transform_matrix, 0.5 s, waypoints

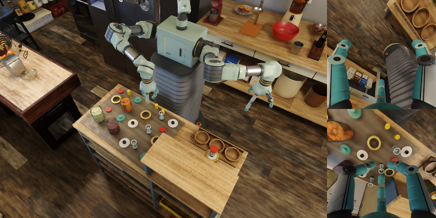R 448 52 231, 0 0 -100, -1 100 0, 33, tips 0 -25 146, 21 12 147, -21 12 147. L 164 588 280, 0 0 -100, 96 -27 0, 142, tips 0 82 147, 71 -41 147, -71 -41 147. Base. Camera 1094 627 1221, -50 -36 -79, -57 82 -1
right matrix: -1.000 -0.005 -0.001 0.448 -0.005 1.000 0.000 0.052 0.001 0.000 -1.000 0.231; gripper: 0.033; thumb: 0.000 -0.025 0.146; index: 0.021 0.012 0.147; middle: -0.021 0.012 0.147
left matrix: 0.268 0.963 0.000 0.164 0.963 -0.268 -0.001 0.588 -0.001 0.001 -1.000 0.280; gripper: 0.142; thumb: 0.000 0.082 0.147; index: 0.071 -0.041 0.147; middle: -0.071 -0.041 0.147
base: 0.000 0.000 0.000

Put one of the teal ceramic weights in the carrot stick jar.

right matrix: -0.831 -0.557 0.001 0.399 -0.557 0.831 0.003 -0.059 -0.003 0.002 -1.000 0.237; thumb: 0.000 -0.026 0.147
left matrix: 0.268 0.963 0.000 0.163 0.963 -0.268 -0.001 0.587 -0.001 0.000 -1.000 0.281
